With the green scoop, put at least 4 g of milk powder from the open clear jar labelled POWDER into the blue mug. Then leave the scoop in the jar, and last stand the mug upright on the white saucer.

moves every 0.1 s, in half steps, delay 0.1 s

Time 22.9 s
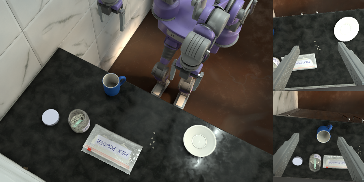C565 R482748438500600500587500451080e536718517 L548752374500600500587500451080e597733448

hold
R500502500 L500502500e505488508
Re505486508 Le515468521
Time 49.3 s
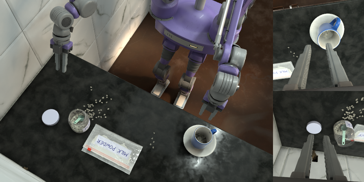C565 R425786408484590459593500462019e514717500 L575787355494599491585500447030e611710458

hold
hold
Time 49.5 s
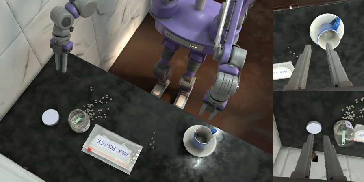C565 R425786408484590459593500462019e514717500 L575787355494599491585500447030e611710458

hold
hold
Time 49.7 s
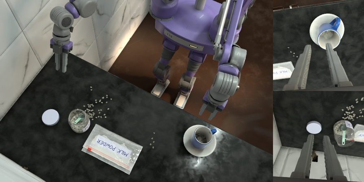C565 R425786408484590459593500462019e514717500 L575787355494599491585500447030e611710458

hold
hold
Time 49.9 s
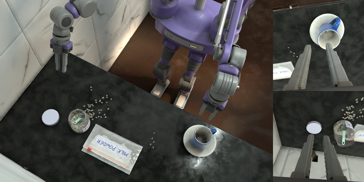C565 R425786408484590459593500462019e514717500 L575787355494599491585500447030e611710458

done
